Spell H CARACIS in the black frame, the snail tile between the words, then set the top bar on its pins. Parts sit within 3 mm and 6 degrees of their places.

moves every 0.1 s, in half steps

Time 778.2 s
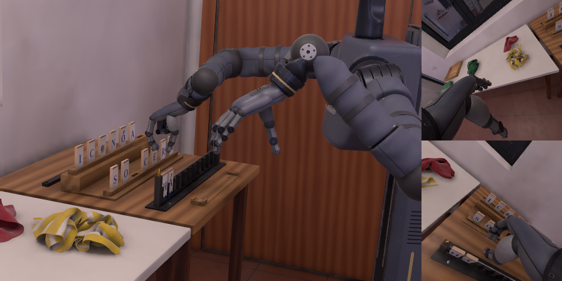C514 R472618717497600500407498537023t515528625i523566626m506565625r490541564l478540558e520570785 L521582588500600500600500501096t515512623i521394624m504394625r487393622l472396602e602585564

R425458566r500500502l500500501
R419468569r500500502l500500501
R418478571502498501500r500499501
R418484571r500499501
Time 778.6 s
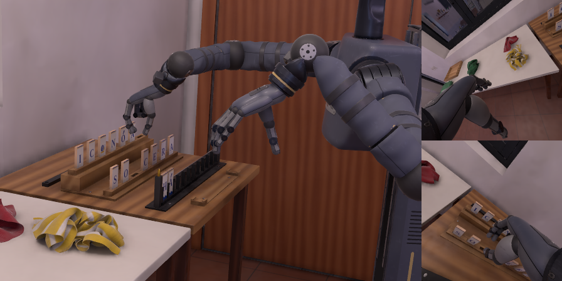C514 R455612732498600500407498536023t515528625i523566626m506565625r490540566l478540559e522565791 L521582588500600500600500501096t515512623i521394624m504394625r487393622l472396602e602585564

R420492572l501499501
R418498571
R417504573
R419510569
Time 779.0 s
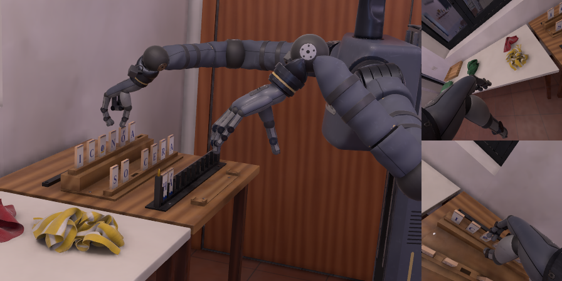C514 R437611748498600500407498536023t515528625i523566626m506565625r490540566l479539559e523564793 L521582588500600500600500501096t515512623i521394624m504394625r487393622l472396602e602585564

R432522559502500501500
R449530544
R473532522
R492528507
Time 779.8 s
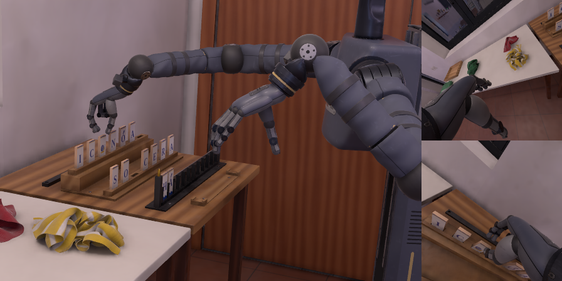C514 R428619755497600501407497536023t515528625i523566626m506565625r490540566l479539559e522567789 L521582588500600500600500501096t515512623i521394624m504394625r487393622l472396602e602585564

R500500500
hold
R500502500t500505500i500494500m500495500
R500518500498498499500i500493500
R501534498t500505500i500493500m500495500
R500540500t500505500i500493499m500494500
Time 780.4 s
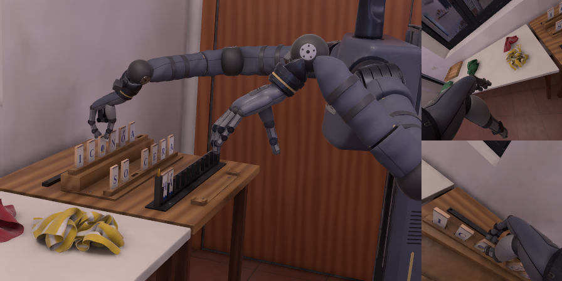C514 R428624755498600500406498535011t515533625i523559626m506560626r490540566l479539559e522569789 L521582588500600500600500501096t515512623i521394624m504394625r487393622l472396602e602585564

R500534500t500505500i500493499m500495500
R500522500t500505500i500494500m500494500
Rt500500499i500499500m500494500
Rt500505499i499497499m500498499
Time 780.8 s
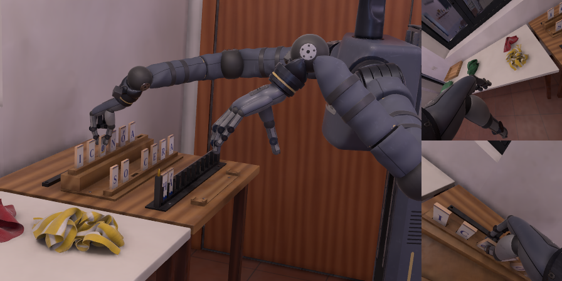C514 R428628755498600500407498535006t515534625i524554626m507554626r490540566l479539559e522571788 L521582588500600500600500501096t515512623i521394624m504394625r487393622l472396602e602585564

Rt501512496i499495497m500497497r500500498l500500498
R500502500t502519494i498492497m499495496r500500497
R500498500t502520493i498491496m499493496l501500497
R502478501t502518493m499492496r500500497
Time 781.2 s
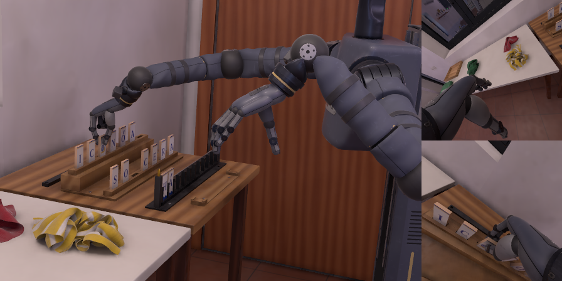C514 R428628755498600500407498535003t515537624i523554626m506555625r490540563l479539557e522571788 L521582588500600500600500501096t515512623i521394624m504394625r487393622l472396602e602585564

R503456500r500500497l501501497
R517430491r500500497
R535418477
R558426464t502517494r500500497l500500498e509476524
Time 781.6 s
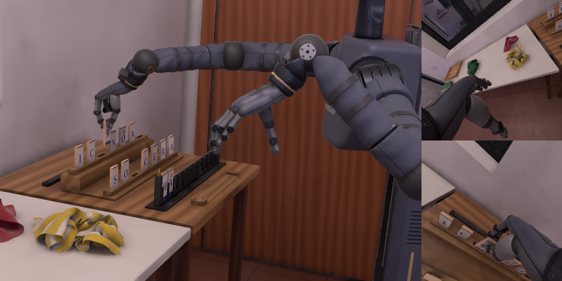C514 R433613752497600500407497536003t515537624i524554625m506555625r491540560l479540554e522565792 L521582588500600500600500501096t515512623i521394624m504394625r487393622l472396602e602585564

R576446453
R586466447
R590480445501500498500r499501498l500501499
R592492442
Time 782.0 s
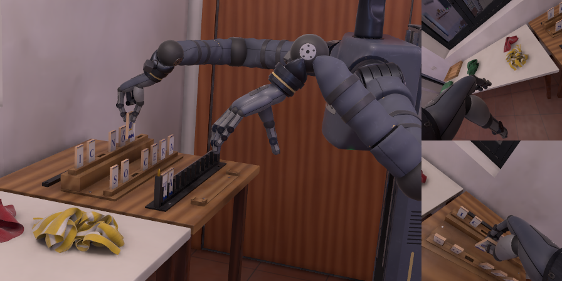C514 R452606741497600501407497536003t515537624i524554625m506555625r490540558l479540552e525562797 L521582588500600500600500501096t515512623i521394624m504394625r487393622l472396602e602585564

R592502442
R592512442r500501499l500501499
R591520444
R588530444
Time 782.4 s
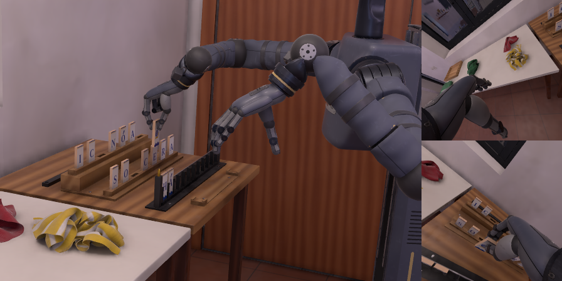C514 R471609729497600501407497536003t515537624i524554625m506555625r490541557l478542551e525563796 L521582588500600500600500501096t515512623i521394624m504394625r487393622l472396602e602585564

R584542446r500502499
R568558457
R549566469
R524554485
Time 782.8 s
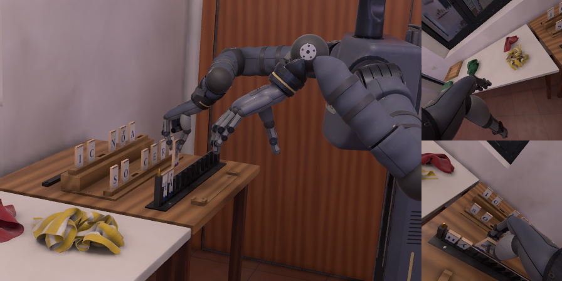C514 R484621720497600501407497536003t515537624i524554625m506555625r490543556l478542551e523570791 L521582588500600500600500501096t515512623i521394624m504394625r487393622l472396602e602585564

R509534494
R502518501
R500510500
hold
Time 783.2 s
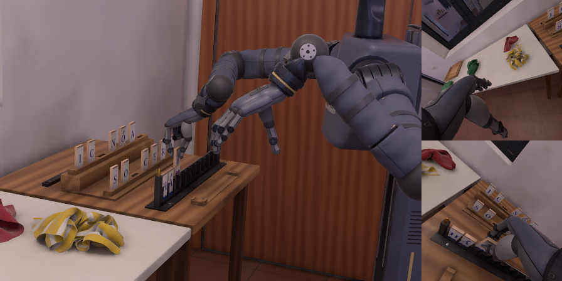C514 R484625720498600501407498536003t515537624i524554625m506555625r490543556l478542551e523572790 L521582588500600500600500501096t515512623i521394624m504394625r487393622l472396602e602585564

R500500500
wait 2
R498502499498502499500
R497506498497504500500
R498508496
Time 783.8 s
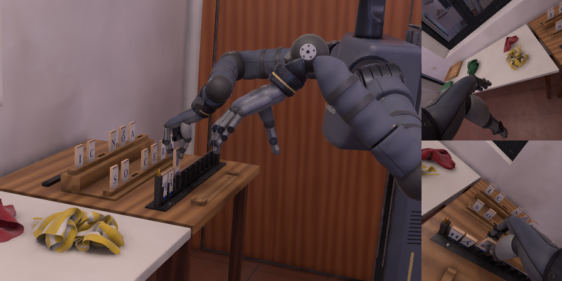C514 R484625720498600500407498537003t515537624i524554625m506555625r490543556l478542551e523573790 L521582588500600500600500501096t515512623i521394624m504394625r487393622l472396602e602585564

R498508499500502500500
R500512500
R500516500
hold
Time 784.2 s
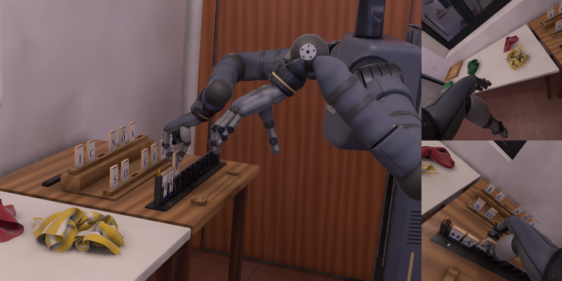C514 R484628719498600500407498538003t515537624i524554625m506555625r490543556l478542551e523574790 L521582588500600500600500501096t515512623i521394624m504394625r487393622l472396602e602585564

hold
hold
R502518501
R502534501t502513496i499492497m500494497
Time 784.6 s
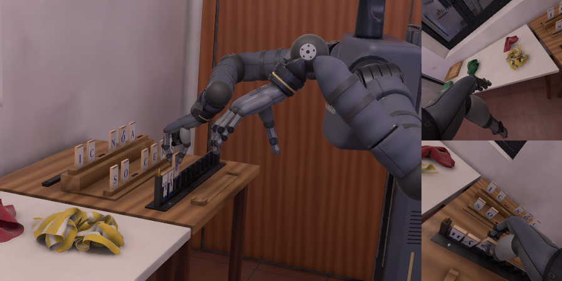C514 R484629719498600500407498538003t515537624i524554625m506555625r490543556l478542551e523575790 L521582588500600500600500501096t515512623i521394624m504394625r487393622l472396602e602585564

R500540500t501504499i500497499m500498499
R498534499t500499500i500501500m500501500
R500522500t500498500i500503500m500502500
R502510501t500497500i500504500m500503500
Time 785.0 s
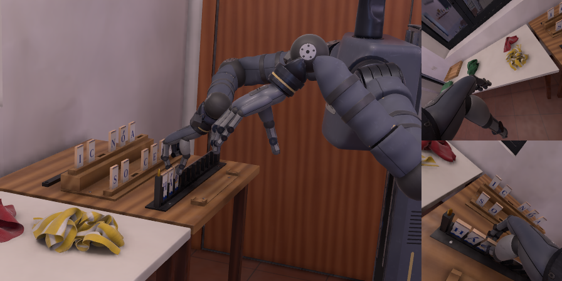C514 R484637719498600500407498538007t515534625i524556626m506557625r490543556l478542551e524578789 L521582588500600500600500501096t515512623i521394624m504394625r487393622l472396602e602585564

Rt500497500i499504500m500504500
R500496500t500494500i499508500m500508500r500498504l500500503
R500478500r500499504l500499503
R497456500i500505500r500498507l501498506
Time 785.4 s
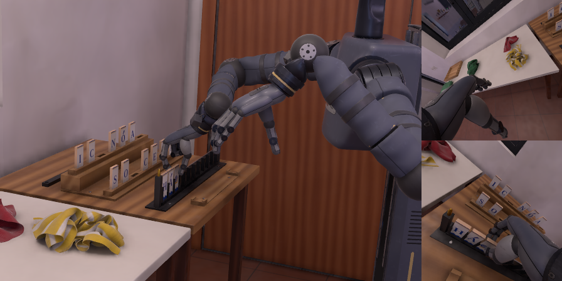C514 R484635719498600500407498538020t515529625i523563625m506564625r490541559l478541553e524578789 L521582588500600500600500501096t515512623i521394624m504394625r487393622l472396602e602585564

R486432505l500499503
R469418511r500500503l500500503
R443424519r500500502l500500502
R422440526r500500502
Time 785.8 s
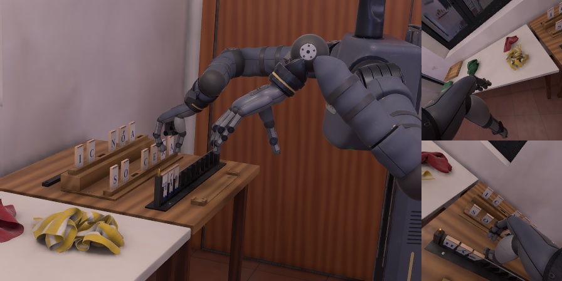C514 R477620722498600500407498538023t515528625i523565625m506565625r490541564l478540558e522569791 L521582588500600500600500501096t515512623i521394624m504394625r487393622l472396602e602585564

R411456531500498500500
R406466531r500500501l500499501
R405476533
R403484532
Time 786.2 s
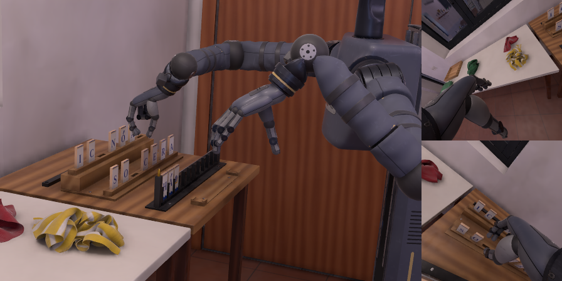C514 R457612728499600500407499537023t515528625i523565625m506565625r490540566l478539559e522564790 L521582588500600500600500501096t515512623i521394624m504394625r487393622l472396602e602585564

R402492533
R400496532500498503500l501500500
R399504534
R403512532
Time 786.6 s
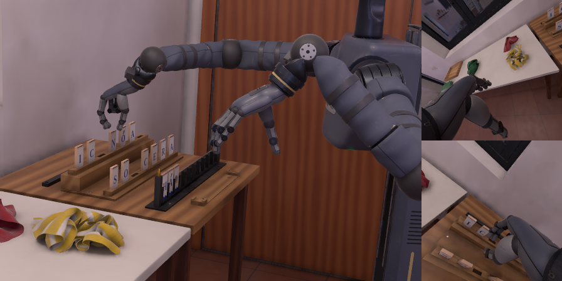C514 R436611736498600500407498536023t515528625i523565625m506565625r490540566l479539559e519563783 L521582588500600500600500501096t515512623i521394624m504394625r487393622l472396602e602585564

R419524527
R440532520
R467532510
R489528504
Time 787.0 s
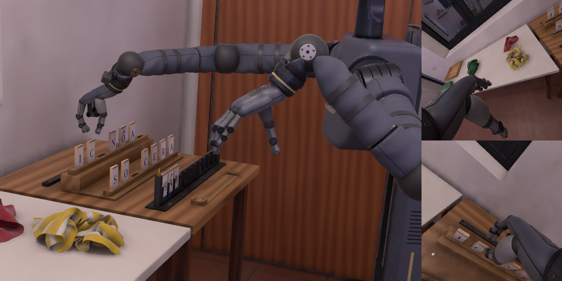C514 R422616740498600500407498536023t515528625i523566625m506565625r490540566l479539559e516565774 L521583588500600500600500501096t515512623i521394624m504394625r487393622l472396602e602585564

R500520500502500501500
R500512500
hold
hold
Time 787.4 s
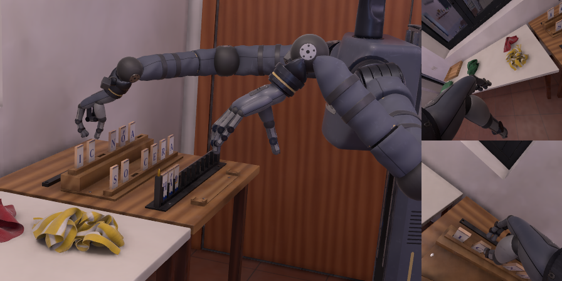C514 R422619740498600501407498536023t515528625i523566625m506565625r490540566l479539559e516567773 L521582588500600500600500501096t515512623i521394624m504394625r487393622l472396602e602585564

hold
hold
R503518500t500506500i500495500m500495500
R503536500
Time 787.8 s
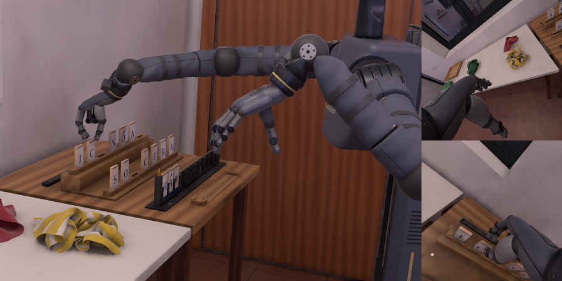C514 R423622740498600501407498536017t515531625i523563626m506563625r490540566l479539559e516567773 L521582588500600500600500501096t515512623i521394624m504394625r487393622l472396602e602585564

R501542498502498501500t500506500i500494500m500495500
R500536500t500505500i500494500m500495500
R500522500500500500500t500505500i500494500m500495500
R500508500t500505500i500494500m500495500
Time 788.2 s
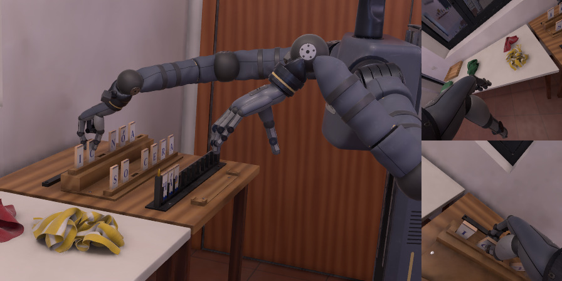C514 R422628740497600501407497535006t515536625i524557626m506557626r490540566l479539559e516571772 L521582588500600500600500501096t515512623i521394624m504394625r487393622l472396602e602585564

Rt500501500i500498500m500494500
Rt501507497i499496498m500497498
Rt502515495i499494497m499496497r500500497l500500498
R500498500t502521492i498492497m499494496
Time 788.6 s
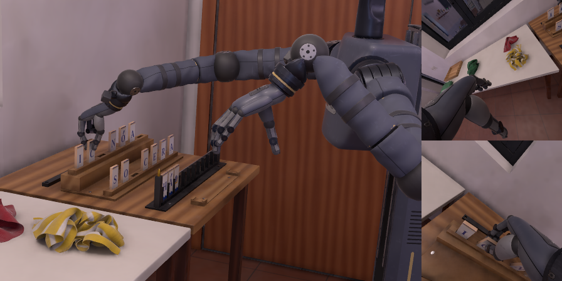C514 R422628740497600501407497535004t515537625i524555625m506556625r490540564l479539558e516571772 L521582588500600500600500501096t515512623i521394624m504394625r487393622l472396602e602585564

R500478500t502519493i498492497r500500497l501500497
R506452499i498491496m500492496r500500497e500486513
R522426497t502517494l501501498
R544412496m499492496r500500497l500500498
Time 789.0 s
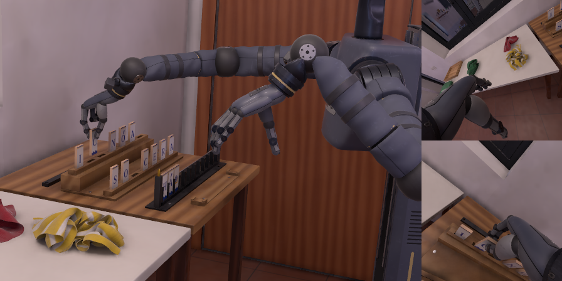C514 R426617739497600501407497535003t515538624i524555625m507556625r491540561l479540555e517568775 L521583588500600500600500501096t515512623i521394624m504394625r487393622l472396602e602585564

R570420491
R589438485i498491497r500500497l500500498
R601458484
R608472484
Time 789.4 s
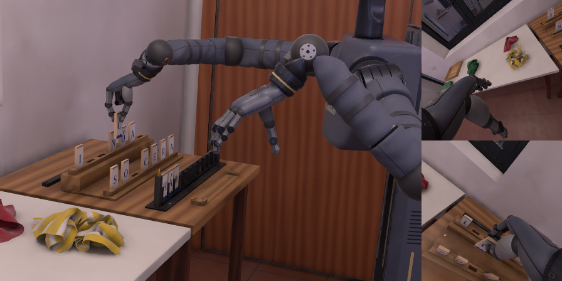C514 R445605736496600501407496535003t515538624i523556626m506556625r491540558l479540553e521561788 L521582588500600500600500501096t515512623i521394624m504394625r487393622l472396602e602585564

R611486484r499501498l500501499
R612496482
R612508482
R612520482r500502499l500501499
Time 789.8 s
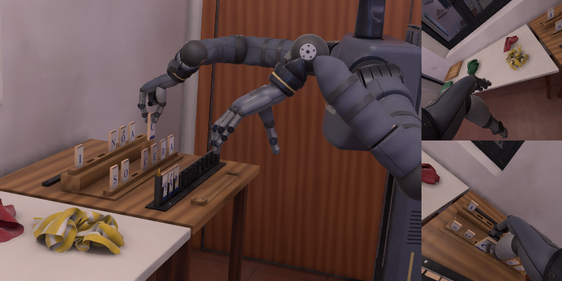C514 R468604732496600501407496535003t515538624i523556626m506556625r490541557l478541552e525561797 L521582588500600500600500501096t515512623i521394624m504394625r487393622l472396602e602585564

R606538483
R595552484
R571570489
R546578492
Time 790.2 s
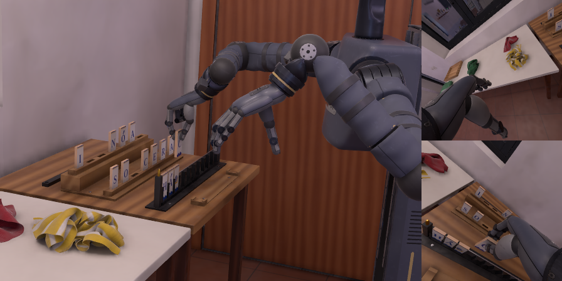C514 R486617730497600501407497536003t515538624i523556626m506556625r490543556l478541551e527566800 L521582588500600500600500501096t515512623i521394624m504394625r487393622l472396602e602585564

R524564495
R508538499
R502518501
R499508502
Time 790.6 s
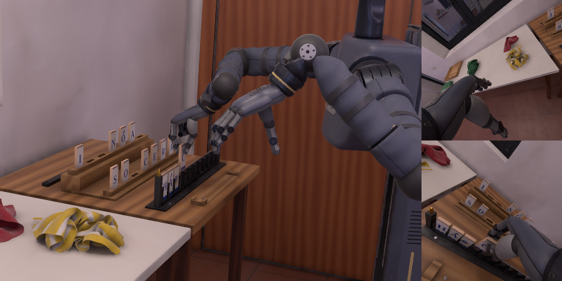C514 R488624729497600501406497535003t515538624i523556626m506556625r490543556l478541551e528571800 L521582588500600500600500501096t515512623i521394624m504394625r487393622l472396602e602585564

R500504500
hold
hold
hold
R498502499497500500500
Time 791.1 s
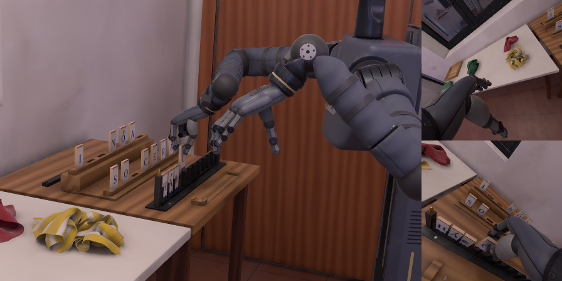C514 R488625729497600501406497535003t515538624i523556626m506556625r490543556l478541551e528571799 L521582588500600500600500501096t515512623i521394624m504394625r487393622l472396602e602585564

R500506497
R500508497499498502500
R500510500
R500512500
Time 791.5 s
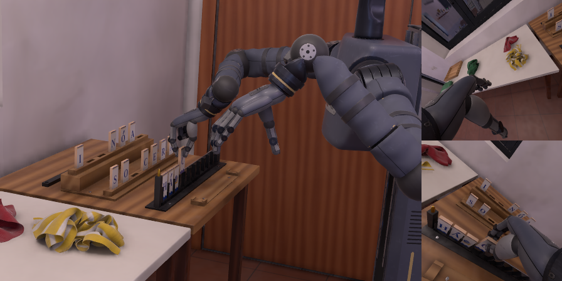C514 R488627729497600500406497534003t515538624i523556626m506556625r490543556l478541551e528572800 L521582588500600500600500501096t515512623i521394624m504394625r487393622l472396602e602585564

R500514500
R500510500
hold
hold
hold
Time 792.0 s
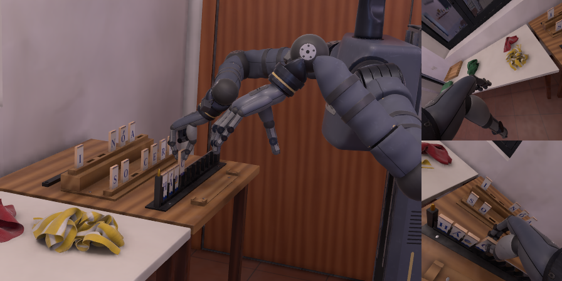C514 R488628729497600500406497535003t515538624i523556626m506556625r490543556l478541551e528573800 L521582588500600500600500501096t515512623i521394624m504394625r487393622l472396602e602585564

R500516500
R500534500t501513495i499493497m500494497
R502540501t500504499i500497499m500498499
R500534500t500499500i500501500m500501500
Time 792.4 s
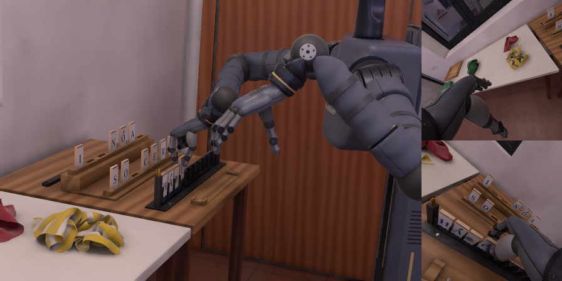C514 R488634729497600500406497534004t515537624i524556625m506556625r490543556l478541551e529576799 L521582588500600500600500501096t515512623i521394624m504394625r487393622l472396602e602585564

R500522500t500498500i500502500m500502500
R501510498t500497500i500504500m500503500
Rt500496500i500504500m500504500
R500496500t500493500i500508500m500507500r500500503l500499501
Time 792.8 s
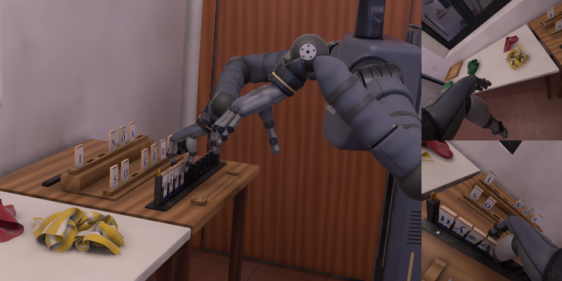C514 R488637729496600500406497535011t514534625i524560626m506560625r490543556l478541551e529577799 L521582588500600500600500501096t515512623i521394624m504394625r487393622l472396602e602585564

R502476501i500506500r500499504l501498505
R498454506r500498507l500499504
R486438525r500499504l500499503
R472432547r500501503l500500502
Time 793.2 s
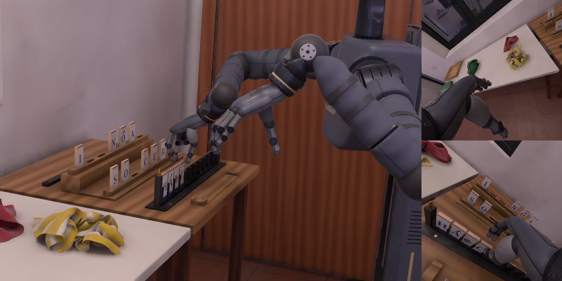C514 R487629731496600500406497535022t514528625i524565626m506565625r490541562l478540555e529573801 L521583588500600500600500501096t515512623i521394624m504394625r487393622l472396602e602585564

R461442568r500500502
R453454582l501500502
R448466591500502500500
R447472593r500500502l500500502
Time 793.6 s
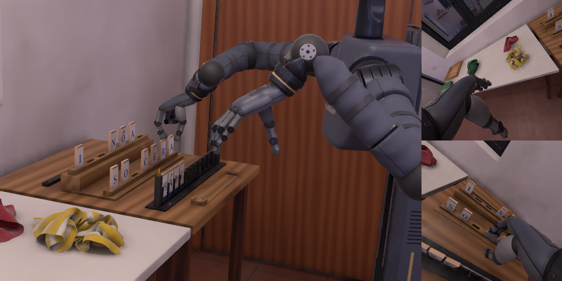C514 R477618747497600500406497535023t514528625i524565626m506565625r490541564l479539558e537566812 L521582588500600500600500501096t515512623i521394624m504394625r487393622l472396602e602585564

R446478594r500499501
R446480594r500499501
R446484594
R446488594
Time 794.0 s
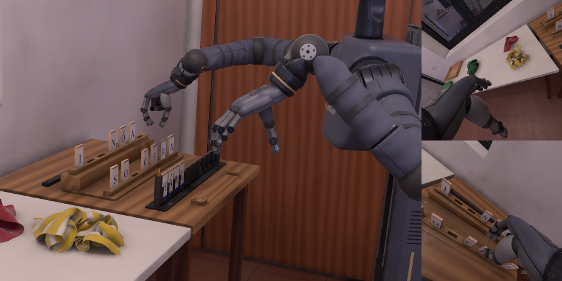C514 R465614768497600500406497535023t514528625i524565626m506565625r490540566l478539559e545563819 L521582588500600500600500501096t515512623i521394624m504394625r487393622l472396602e602585564

R446492597
R446494597
R444498596503500500500
R447504593
